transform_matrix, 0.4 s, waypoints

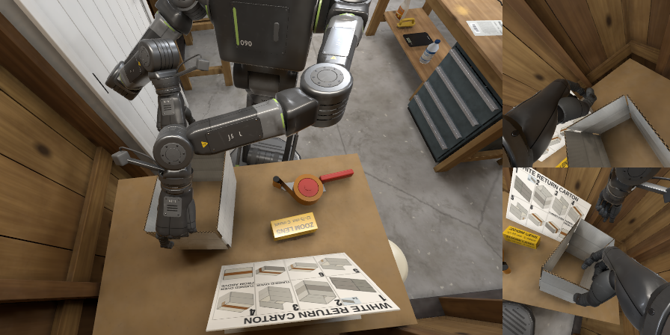R 381 -125 317, -3 14 -99, 98 20 0, 33, tips 15 7 125, 23 75 127, 6 36 72, -9 34 67, -20 35 60. L 624 -72 317, 3 -13 -99, -98 -21 0, 0, tips 45 -73 100, 21 -86 126, 6 -35 72, -9 -33 67, -20 -34 62. Base. Camera 700 157 874, -43 -15 -89, -25 97 -4
right matrix: -0.202 0.979 -0.027 0.381 0.969 0.203 0.143 -0.125 0.146 0.003 -0.989 0.317; gripper: 0.033; thumb: 0.015 0.007 0.125; index: 0.023 0.075 0.127; middle: 0.006 0.036 0.072; ring: -0.009 0.034 0.067; little: -0.020 0.035 0.060
left matrix: 0.208 -0.978 0.028 0.624 -0.969 -0.210 -0.132 -0.072 0.135 0.001 -0.991 0.317; gripper: 0.000; thumb: 0.045 -0.073 0.100; index: 0.021 -0.086 0.126; middle: 0.006 -0.035 0.072; ring: -0.009 -0.033 0.067; little: -0.020 -0.034 0.062
base: 0.000 0.000 0.000

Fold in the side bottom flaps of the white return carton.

right matrix: -0.202 0.979 -0.027 0.381 0.969 0.203 0.143 -0.125 0.145 0.003 -0.989 0.317; gripper: 0.021; thumb: 0.015 0.008 0.125; index: 0.021 0.051 0.121; ring: -0.009 0.034 0.066; little: -0.019 0.034 0.062
left matrix: 0.208 -0.978 0.027 0.624 -0.969 -0.210 -0.132 -0.072 0.134 0.001 -0.991 0.317; middle: 0.006 -0.036 0.072; ring: -0.009 -0.034 0.066; little: -0.019 -0.034 0.062
